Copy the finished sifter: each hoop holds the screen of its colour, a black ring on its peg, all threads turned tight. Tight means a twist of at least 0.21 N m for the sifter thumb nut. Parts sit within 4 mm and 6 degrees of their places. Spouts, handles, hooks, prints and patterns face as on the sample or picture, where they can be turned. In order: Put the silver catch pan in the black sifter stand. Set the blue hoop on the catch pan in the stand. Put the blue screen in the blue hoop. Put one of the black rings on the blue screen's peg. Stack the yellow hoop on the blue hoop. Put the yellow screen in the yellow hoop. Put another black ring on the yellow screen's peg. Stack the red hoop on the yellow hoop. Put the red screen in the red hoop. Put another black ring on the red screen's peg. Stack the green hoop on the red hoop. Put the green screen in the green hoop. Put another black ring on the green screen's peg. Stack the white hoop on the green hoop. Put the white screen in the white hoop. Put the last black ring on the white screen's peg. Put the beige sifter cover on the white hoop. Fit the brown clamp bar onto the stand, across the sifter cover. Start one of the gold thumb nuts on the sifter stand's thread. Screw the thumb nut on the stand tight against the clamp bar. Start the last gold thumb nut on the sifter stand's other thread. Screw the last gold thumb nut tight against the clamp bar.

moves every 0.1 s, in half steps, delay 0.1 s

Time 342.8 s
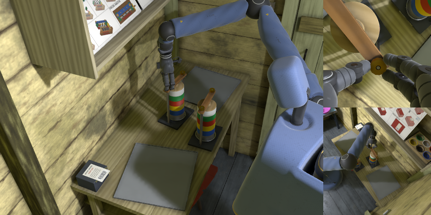C540 R492785629500600500518500402019t500478676i515519678m485520678e599680632

R502498498500594500500
R501498496500594500500
R503496495500592500500e498522511
R501498496500590500500
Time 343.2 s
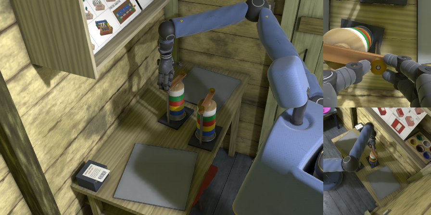C540 R492785629500600500448500414019t500478676i515520678m485520678e600685635

R501496496500588500500e499510504
R501496496500586500500e499490494
R501498496500586500500
R501496496500586500500e497514507
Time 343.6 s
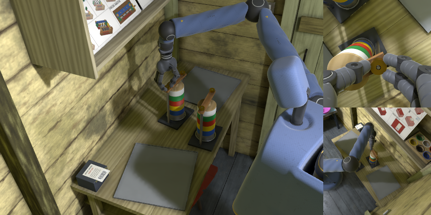C540 R492785629500600500406500466019t500478676i515520678m485520678e600685635

R501498496500586500500e499510504
R501498496500586500500e496504501
R501496496500586500500e496504501
R499498496500586500500e497492495
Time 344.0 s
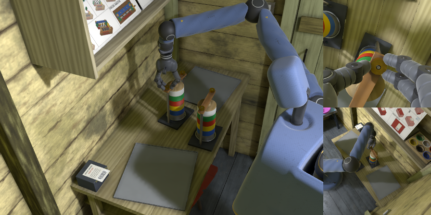C540 R492785629500600500405500531019t500478676i515520678m485520678e600687636

R499498496500580500500t500505499i500496499m500496499e498484490
R501496496500568500500t500501500i500499500m500499500e497476486
R501498496500550500500t500499500i500501500m500501500e497474484
R501498496500524500500t500498500i500503500m500503500
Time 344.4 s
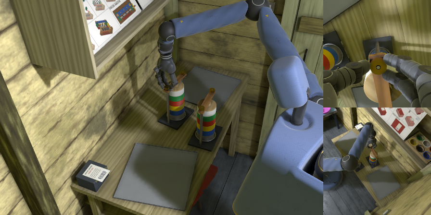C540 R492785628500600500437500577021t500477676i515520678m485520678e600683634

R502498498500506500500t500497500i500503500m500503500
hold
Rt500499500
R499496496500490500500i500502500m500502500e497490495
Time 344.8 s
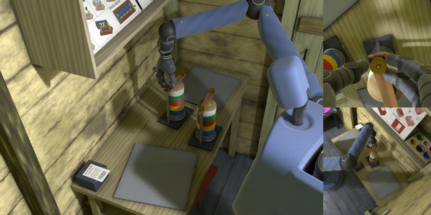C540 R492785629500600500442500581026t500474676i515523678m485523678e600681633

R499494496500470500500e497476486
R499492496500446500500
R500492498500424500500e499482486
R500494500500412502500t500499500e499478484
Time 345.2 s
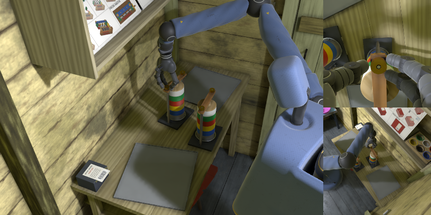C540 R492784628500600500420500560028t500474676i515525678m485525678e599676630

R502496498502406500500
R502496498502402500500
R500496498500402500500e494478483
R500496500500402500500
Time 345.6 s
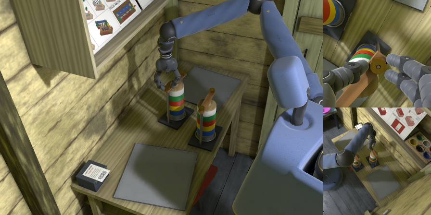C540 R492784629500600500400500491029t500473676i515525678m485525678e599671626

R500496498500402500500e492476479
R500496498500402500500
R500496498502402500500e491474475
R498496498502402502500
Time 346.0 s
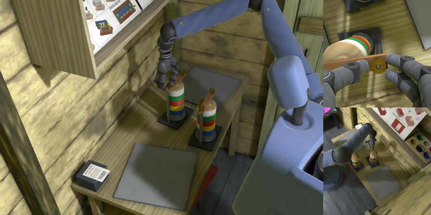C540 R492784629500600499434500425029t500473676i515525678m485525678e598665621

R497496496500402500500e489474474
R499496496500402500500
R497496496500402500500e486474470
R500498498500402500500
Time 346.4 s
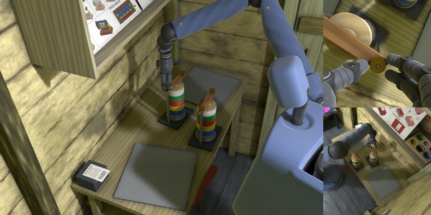C540 R492784629500600499504499400029t500473676i515525678m485525678e596658615

R497496496502398502500e483474465
R499498496502400502500
R499496494500404500500
R499496496500408500500e487492484
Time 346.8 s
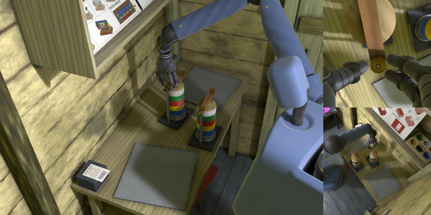C540 R491784629500600500573500431029t500473676i515525678m485525678e593651607

R499496496500408502500e493500497
R501498496500408500500e497506505
R501498496502406500500e495508505
R499498494502406500500e496506503
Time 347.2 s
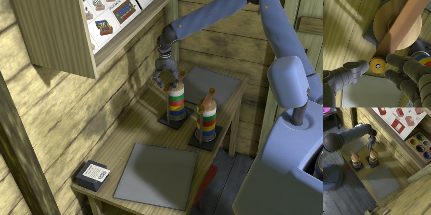C540 R491784629500600500600500496029t500473676i515525678m485525678e592649604

R499496494500406500500e496504503
R501496494500406500500e497504505
R501498496500408500500e497506505
R503500495500408500500e497508505
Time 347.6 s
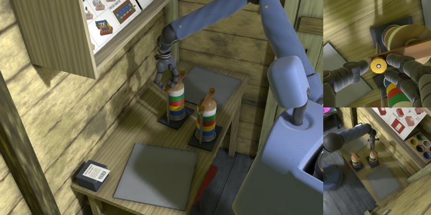C540 R491784628500600500577500564029t500473676i515525678m485525678e592649604

R502500498500406500500e497506505
R502500498502406500500e497506505
R501500496502410500500t500504500i500494499m500495500e497508507
R501500496500426500500e497506507
